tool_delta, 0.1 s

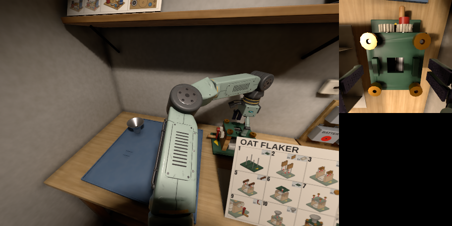R 368 393 457, 0 100 -1, 22 0 98, 120. Base. Camera 549, 0 56 83, 100 0 0

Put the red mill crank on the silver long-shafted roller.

R499500505500500499500 B500500500
